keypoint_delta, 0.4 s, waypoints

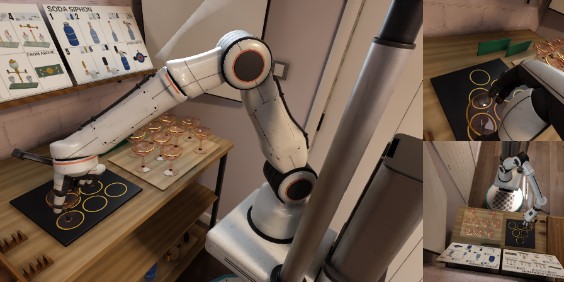R -375 583 601, -32 95 -4, -9 1 100, 79, tips 22 11 177, 34 113 179, 9 110 178, -14 61 79, -31 59 72. Base. Camera 699, 6 50 87, 99 -11 0

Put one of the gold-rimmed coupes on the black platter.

R500501500501499488499499511t500494500i500508500m500509500r500500502l501499502 B500500500
